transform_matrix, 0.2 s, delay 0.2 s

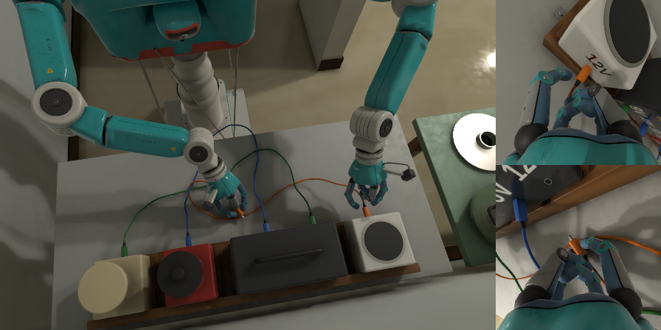R 579 83 21, 59 31 -75, -66 -35 -66, 0, tips 0 17 97, 13 0 124, 0 -16 70, -12 0 125. L 622 400 68, 66 2 -75, 75 2 66, 0, tips 0 -16 96, 21 0 123, 0 16 70, -21 0 123. Base. Camera 744 79 840, -33 6 -94, 16 99 1
right matrix: 0.467 -0.660 0.588 0.579 -0.884 -0.350 0.309 0.083 0.002 -0.664 -0.747 0.021; gripper: 0.000; thumb: 0.000 0.017 0.097; index: 0.013 0.000 0.124; middle: 0.000 -0.016 0.070; ring: -0.012 0.000 0.125
left matrix: -0.029 0.751 0.660 0.622 1.000 0.021 0.020 0.400 0.001 0.660 -0.751 0.068; gripper: 0.000; thumb: 0.000 -0.016 0.096; index: 0.021 0.000 0.123; middle: 0.000 0.016 0.070; ring: -0.021 0.000 0.123
base: 0.000 0.000 0.000

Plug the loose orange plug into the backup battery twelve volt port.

right matrix: 0.468 -0.660 0.588 0.579 -0.884 -0.350 0.310 0.083 0.002 -0.665 -0.747 0.022; thumb: 0.000 0.023 0.085; index: 0.008 -0.001 0.123; middle: 0.000 -0.017 0.078; ring: -0.005 0.001 0.123
left matrix: -0.029 0.750 0.660 0.622 1.000 0.021 0.020 0.400 0.001 0.661 -0.751 0.068; thumb: 0.000 -0.023 0.085; index: 0.022 0.000 0.123; middle: 0.000 0.017 0.078
